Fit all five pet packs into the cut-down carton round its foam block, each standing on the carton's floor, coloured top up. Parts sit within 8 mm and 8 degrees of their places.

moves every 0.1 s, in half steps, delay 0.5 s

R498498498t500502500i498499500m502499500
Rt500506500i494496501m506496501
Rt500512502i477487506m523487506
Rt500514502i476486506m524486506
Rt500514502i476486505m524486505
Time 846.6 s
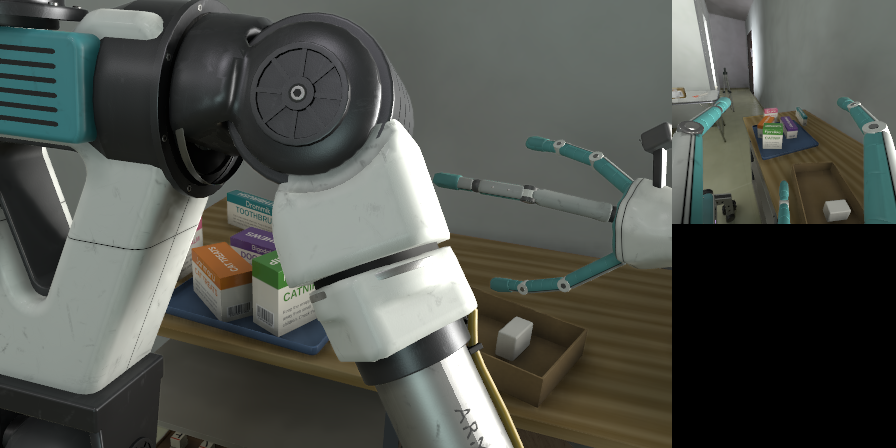C522 R542557408434516573571543555175t500404700i583548700m417548700e534598310

Rt500512500i476486502m524486502
Rt500511500i476486501m524486501
Rt500511499i476486499m524486499
Rt500511499i476487497m524487497
Rt500511498i482490496m518490496
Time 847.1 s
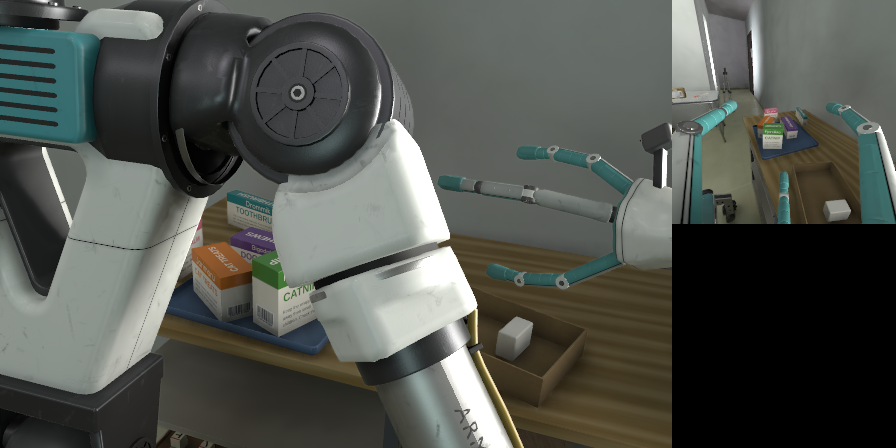C522 R542557408434516573571544555134t500418702i560535705m440535705e534598310

Rt500509499i487492496m513492496
Rt500505499i491495495m509495495
hold
hold
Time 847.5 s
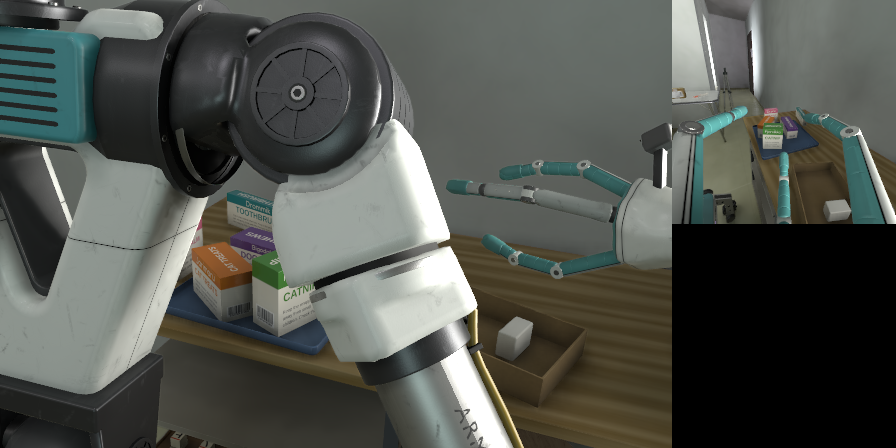C522 R542557408434516573571544555078t500434701i531518706m469518706e534598310

hold
hold
hold
R496496499
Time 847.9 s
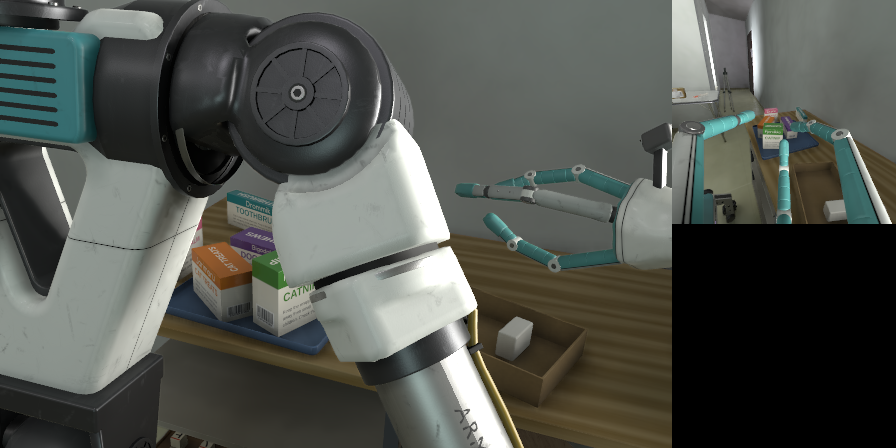C522 R542557408434516573571544555044t500444700i513507700m487507700e534598310

R493494497
hold
hold
R498498498
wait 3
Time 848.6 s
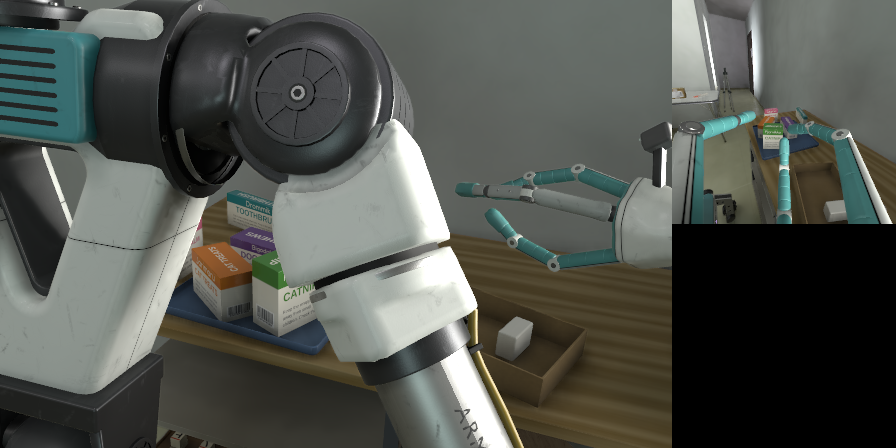C522 R542557408434516573571543555041t500444699i511507699m489507699e534598310

B500505500
B501512500
B501522500
B502531500
B502539500
B503546500
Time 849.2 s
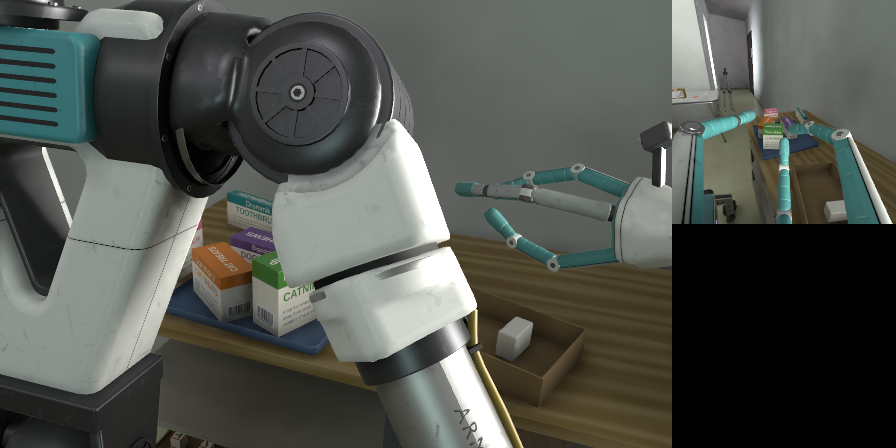C522 R542557408434516573571544555041t500444699i511507699m489507699e533598310

B503552500
B504558500
B504563500
B504567500
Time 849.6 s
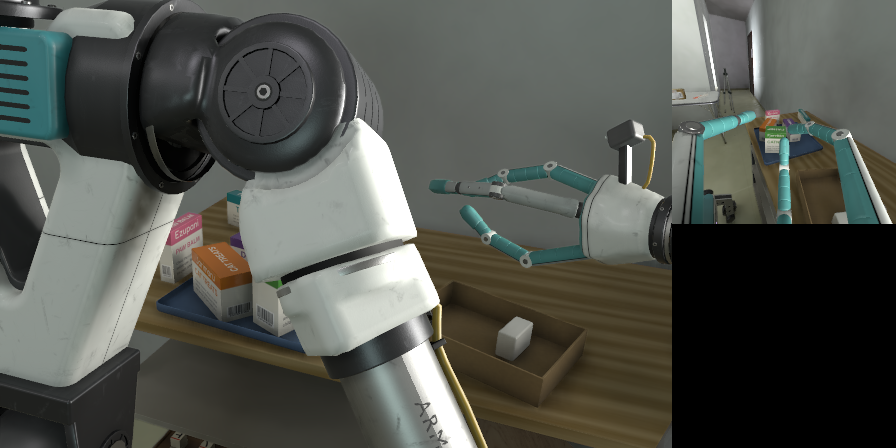C522 R531557412434516573571544555041t500444699i511507699m489507699e522598314

B504571500
B504573500
B504575500
B504575500
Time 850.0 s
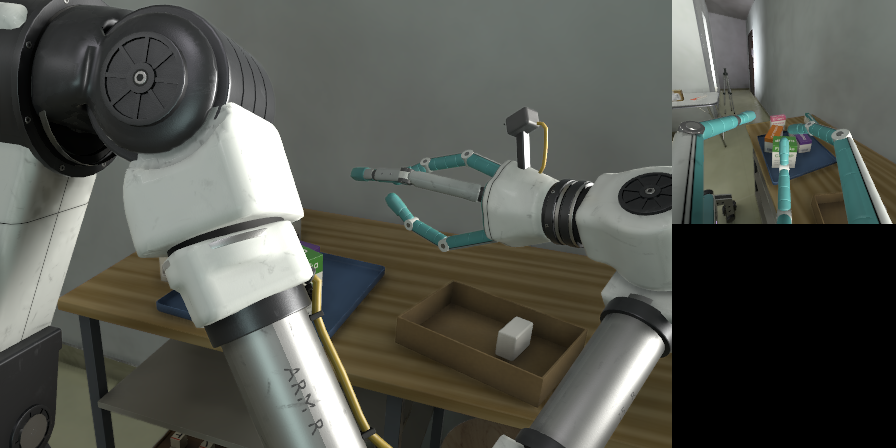C522 R509557420434516573571544555041t500444699i511507699m489507699e501598322

B504574500
B504572501
B504569501
B504566500
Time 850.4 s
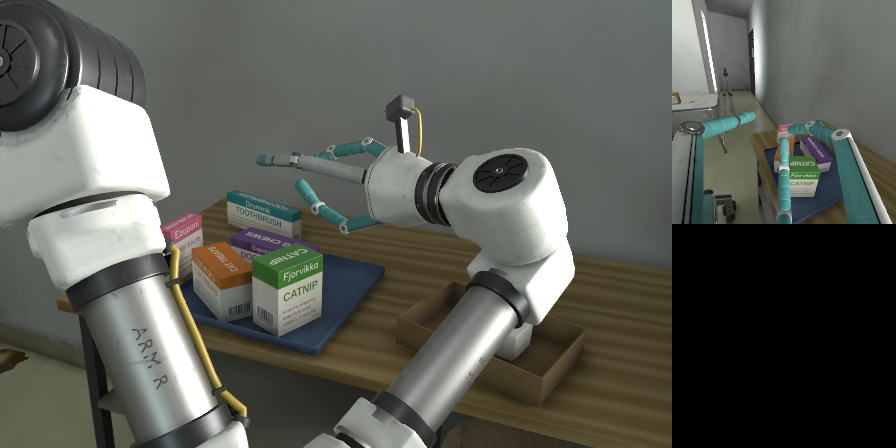C522 R481557431434516573571543555041t500444699i511507699m489507699e473598333

B504561500
B503555500
B503548500
B502541500
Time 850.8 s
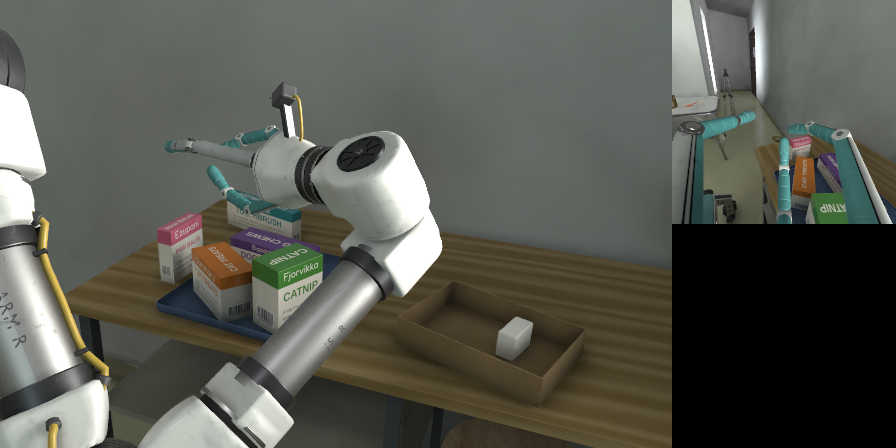C522 R453557441434516573571544555041t500444699i511507699m489507699e445598343

B502533500
B501525500
B501516500
B501508500
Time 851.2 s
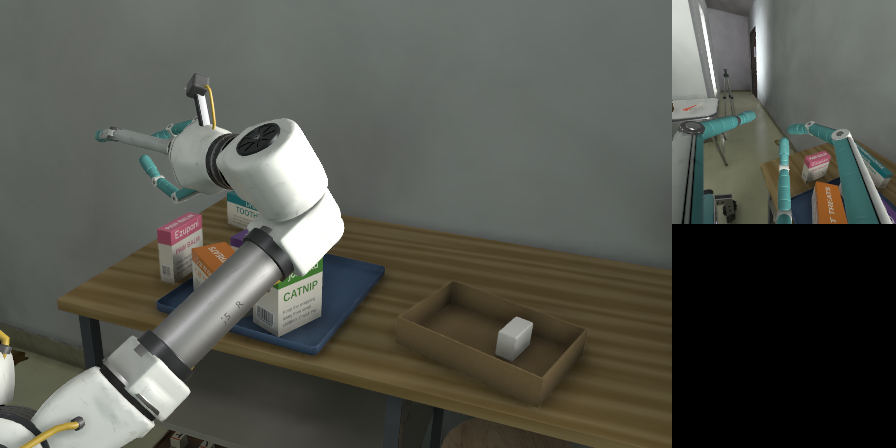C522 R429556450434516573571543555041t500444699i511507699m489507699e423598351

hold
hold
hold
hold
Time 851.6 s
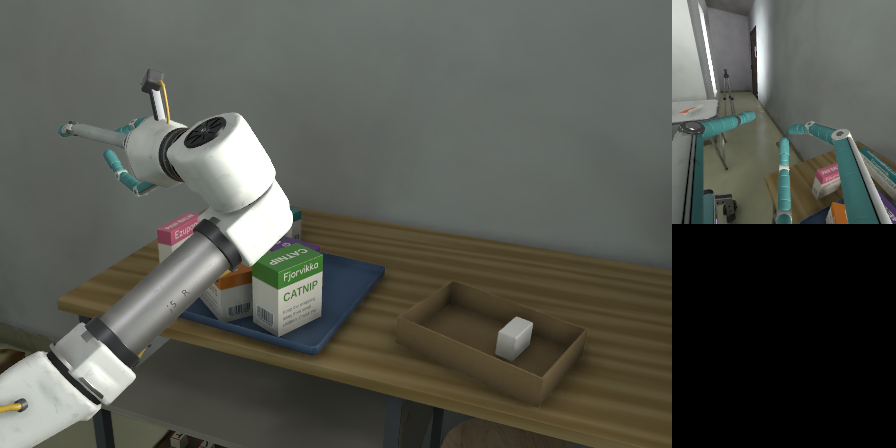C522 R420556453434516573571544555041t500444699i511507699m489507699e413598355

hold
hold
R496496501
R495496505500498502500
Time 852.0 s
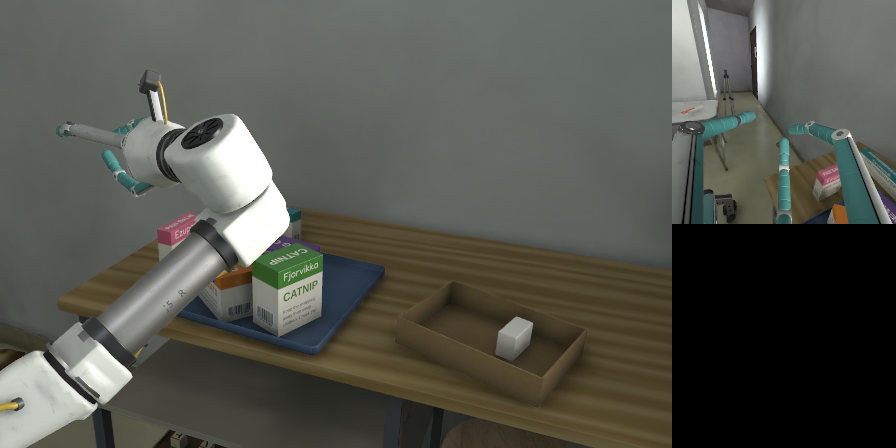C522 R421557453434516573571544555041t500444699i511507699m489507699e413598356

R494494513500496502500
R492492520499494504500e517502523
R489488529499494504500e522504530
R486486533497492505500e526504538
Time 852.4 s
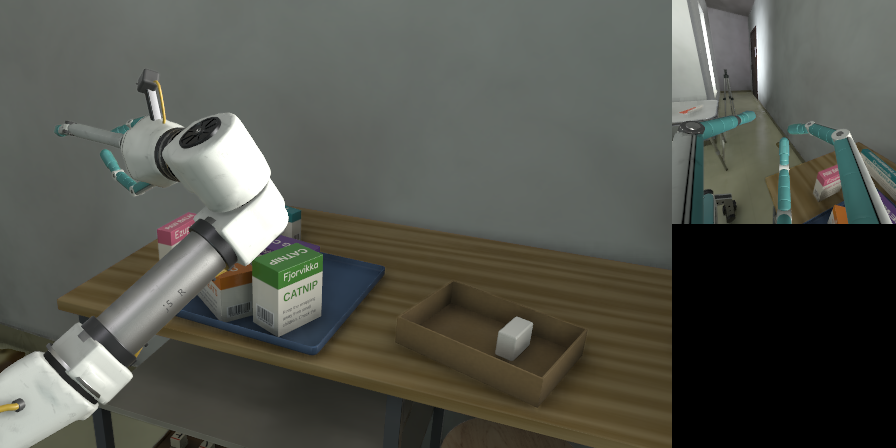C522 R420557453434516573571544555041t500444699i511507699m489507699e412598356

R483484540497490505500e533502542
R481482547495488507500e538500550
R478478553495486507500e542498557
R475476558493486507500e545496563
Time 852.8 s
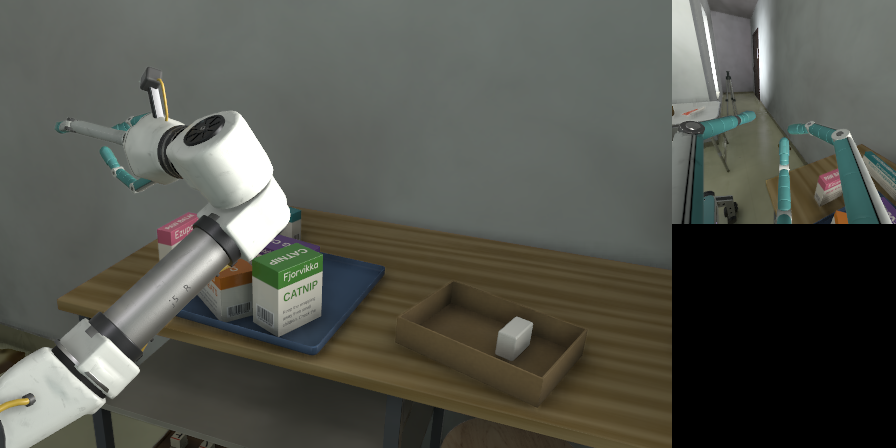C522 R420556456431515571569545557041t500444699i511507699m489507699e415599359

R472472563491484506500e548490570
R468470565489484504500e551486574
R464468568487482505500e556480577
R461466569486482503500e556476579
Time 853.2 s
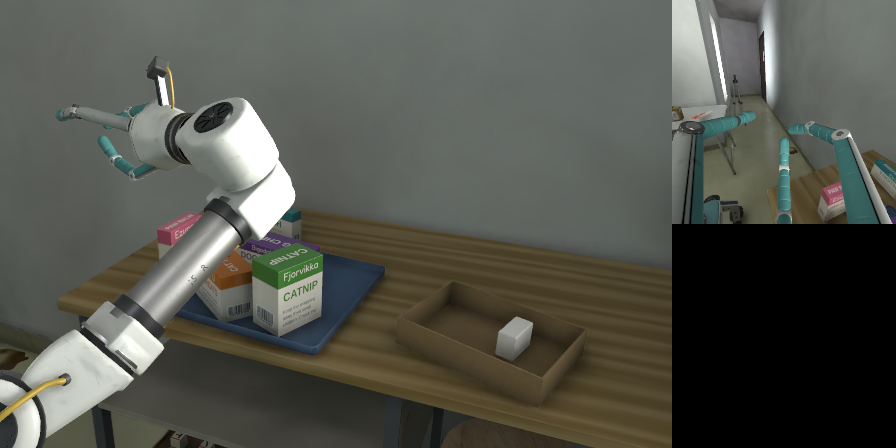C522 R417553463426514566563549560041t500444699i511507699m489507699e420599366

R458464567484484501500e559468580
R456464568481484498500e559460582
R456464568477486496500e561452580
R456464566474488493500e561444580
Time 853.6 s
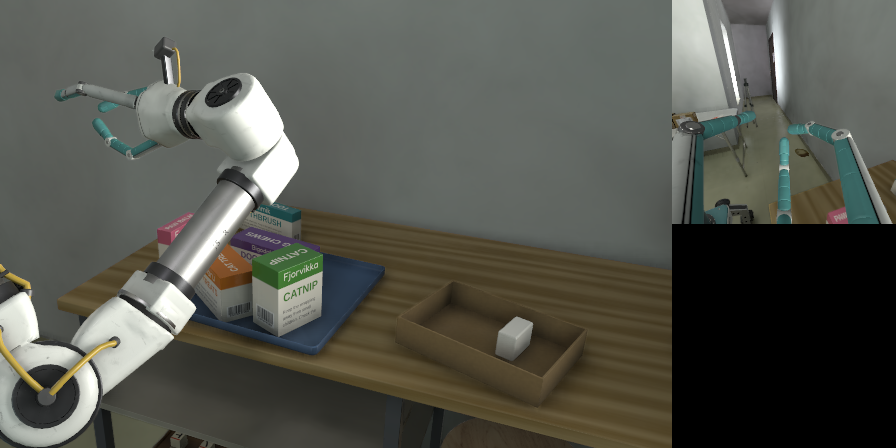C522 R411548475419516556554556563041t500444699i511507699m489507699e429597379

R458466565472492491500
R459468561471494489500
R465472560469498488500
R470474557469502486500e554416557
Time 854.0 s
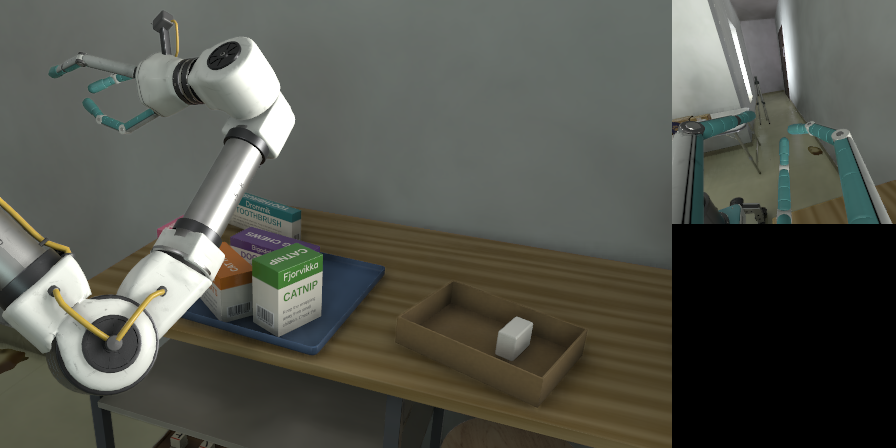C522 R404544485414521547549561562041t500444699i511507699m489507699e439590393

R480478555466508484500e554408546
R490478551466514482500e552402537
R504478550466520484500e547400530
R514482550464526485500e543400520
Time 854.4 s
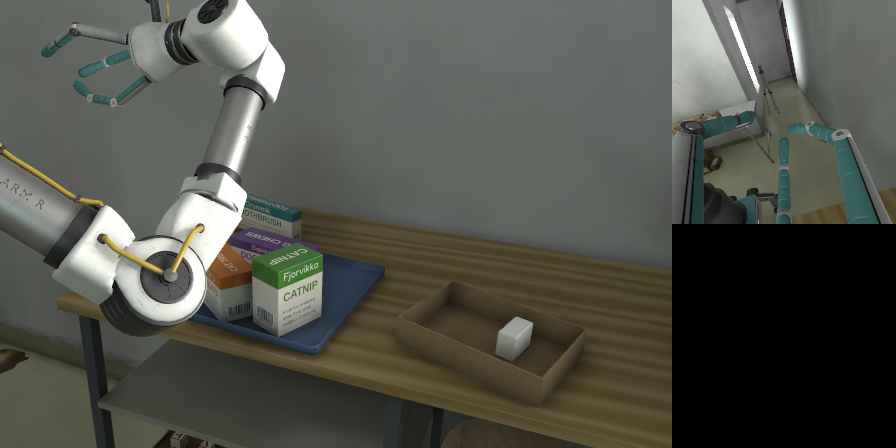C522 R397540496414535537551569551041t500444699i511507699m489507699e449579406

R516496550462532483500e536404515
R506526550459538476500e528412517
R493560546457542466500e519422525
R484590542457544457500e512432530
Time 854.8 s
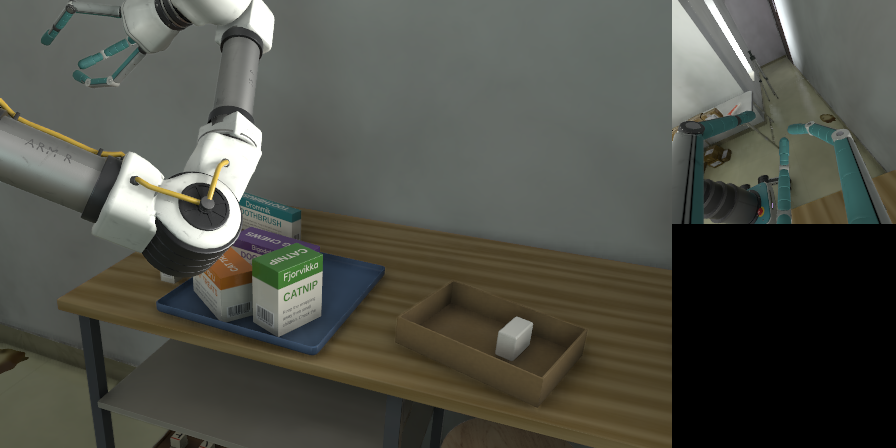C522 R397537505421550535561572533041t500444699i511507699m489507699e458563414

R489604535460548453500e508438531
R500604529466550452500e506440529
R515596524474552452500e505440526
R531584521483554452500e504438522
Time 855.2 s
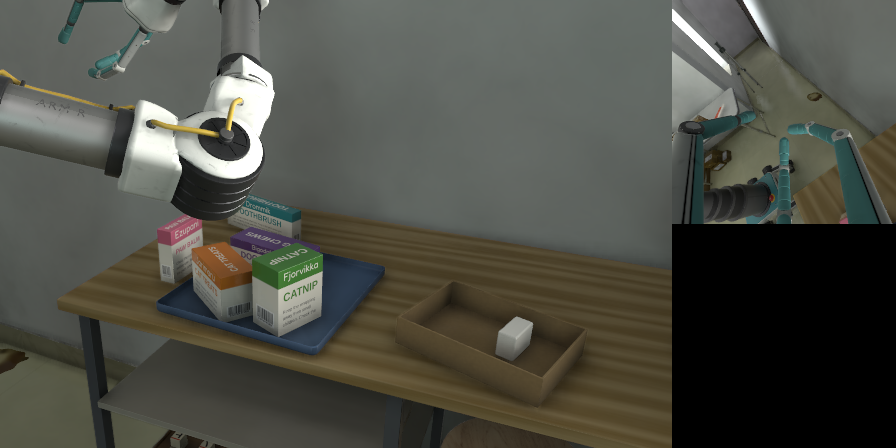C522 R399544513437570535575567502042t500444699i511507699m489507699e463547418

R544572516491554453500e503438516
R554560514497554454500e501438514
R562548512503552455500e502440510
R567536511508550458500e500440508
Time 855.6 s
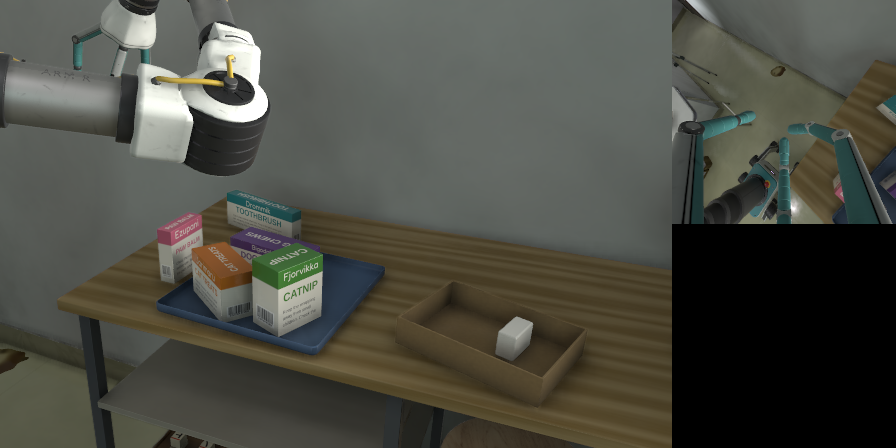C522 R401561518465588533585545472042t500444699i511507699m489507699e463537424

R573526510512548459500e501442504
R575516506517544462500e500446500
R574508504520540466500e501452496
R572500502522536469500e499454494
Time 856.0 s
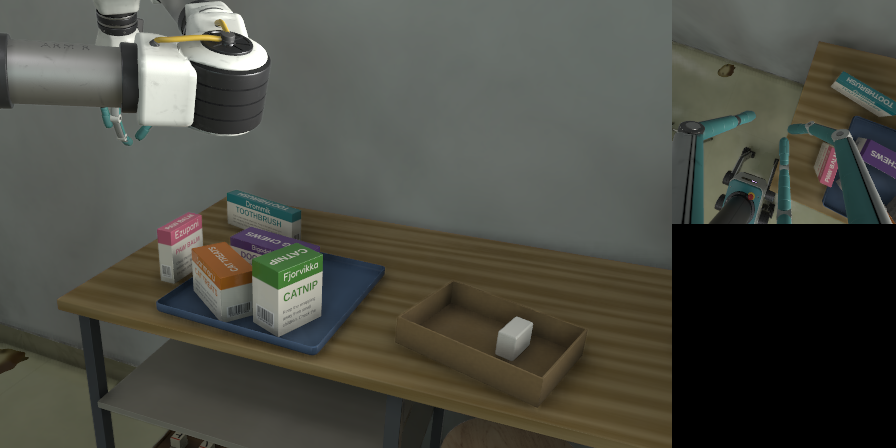C522 R411573521500594535580521444042t500444699i511507699m489507699e464527428

R570492503523534471500e499456494
R565486501525530473500e498458492
R561484500524526475500e498460492
R555484499522522479500e502466487
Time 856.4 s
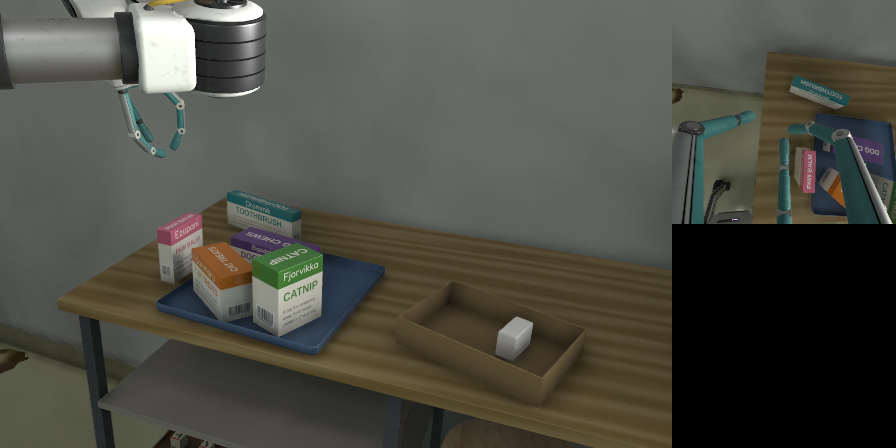C522 R428577523533586539565510425042t500444699i511507699m489507699e463517429

R551482498521520482500e500470490
R542480496521516484500e498476490
R536480497518514486500e502476489
R530484496516510489500e502484487
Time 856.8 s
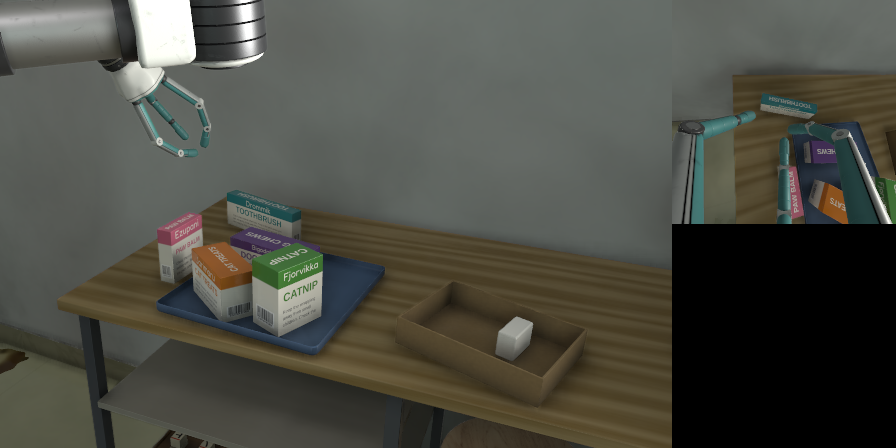C522 R441574524552574543553512416042t500444699i511507699m489507699e463510428

R524484497513508491500e502486489
R518488497511506494500e500492490
R510492498
R506494499504504497500
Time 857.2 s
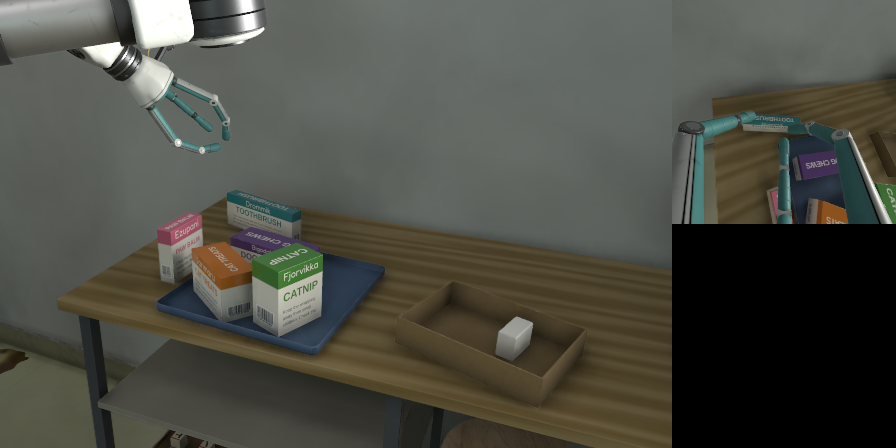C522 R449571524562564546546518413042t500444699i511507699m489507699e463505427

R500494498
hold
hold
R498498498
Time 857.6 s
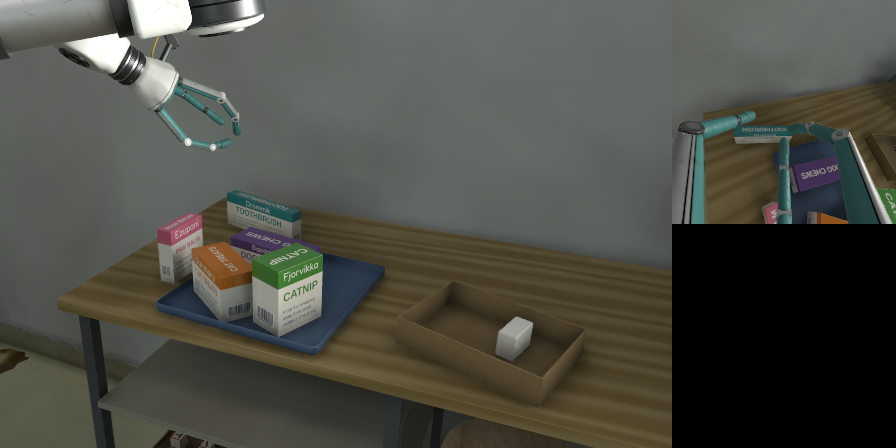C522 R452569524565559547544521413042t500444699i511507699m489507699e463502426

hold
hold
hold
R502502510496514501500
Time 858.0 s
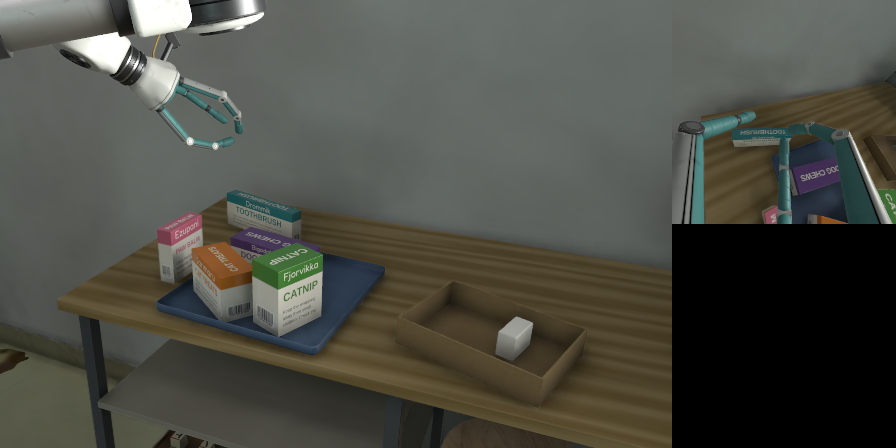C522 R453569523566559547543521412042t500444699i511507699m489507699e462502426

R506508519493530504500
R511522535487548509500
R513538544486560511500
R518554551485572515500
R521568555485578517500
R525574554485580519500
R526576552487576519500
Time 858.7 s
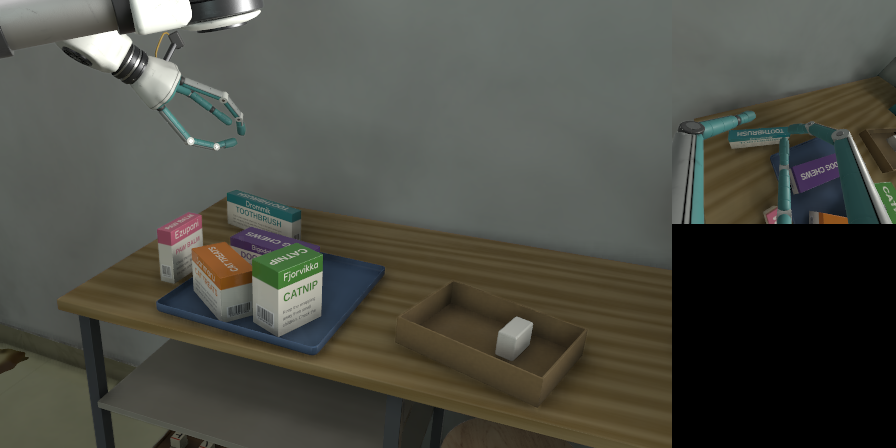C522 R454571525570561536531519407042t500444699i511507699m489507699e459502435

R525572546491570518500
R524568540495562517500
R523564534497554515500
R519558523498542513500
